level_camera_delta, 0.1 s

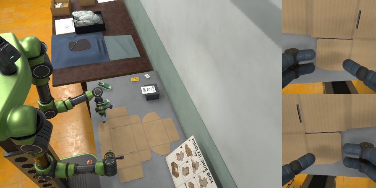R -156 1391 543, 1 99 17, 26 16 -95, 40, tips 0 -29 129, 12 28 131, -12 28 131. L -246 1391 885, 9 99 -14, 24 -16 -96, 40, tips 0 29 129, 12 -28 131, -12 -28 131. Base. Camera 1444, 2 77 64, 100 -3 0

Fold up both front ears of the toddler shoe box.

R487537493498500505499t500499500i500501500m500501500 L486537500499500506501t500501500i500499500m500499500 B500500500
